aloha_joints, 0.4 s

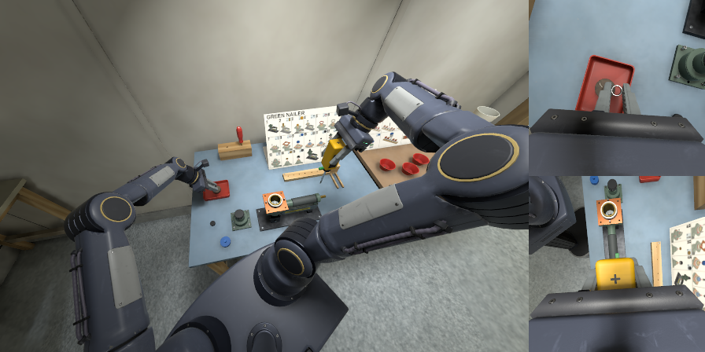R joints -7 -20 -57 96 -7 88 -113, 192 -478 1165, 20 36 -91, 87 -49 -1, 42. L joints -20 80 10 53 2 53 -87, 541 -171 876, -16 -47 -87, -95 32 0, 18. Torso joints 583. Base. Head -41 53. Camera 29 -51 1588, 46 -39 -80, -65 -76 0
[-0.342, 1.398, 0.169, 0.919, 0.036, 0.920, -1.514, 0.16, -0.119, -0.343, -1.000, 1.679, -0.117, 1.543, -1.969, 0.38, 0.583, 0.000, 0.000, 0.000, -0.707, 0.925]

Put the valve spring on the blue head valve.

[-0.294, 1.207, 0.229, 1.330, -0.036, 0.853, -1.704, 0.00, -0.119, -0.343, -1.000, 1.676, -0.117, 1.545, -1.968, 0.29, 0.583, 0.000, 0.000, 0.000, -0.707, 0.925]
